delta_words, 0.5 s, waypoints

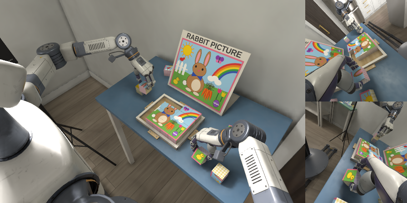R 120 679 348, -12 99 -9, -67 -1 75, 40, tips 15 19 124, 24 73 125, 7 74 125, -10 43 56, -22 42 51. L -100 629 700, 0 100 0, -78 0 63, 40, tips 15 -19 124, 24 -74 125, 7 -74 125, -10 -43 56, -22 -41 51. Base. Camera 1588, -7 73 68, 100 10 0

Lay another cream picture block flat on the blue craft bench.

R right 6 away 33 tipnear 28 ccw 4 tipleft 29 close 15t502519496i499490498m500490497r500501500l500500500 L right 130 down 4 near 64 cw 5 close 15t501480496i499510498m500510497r500500500l500500500
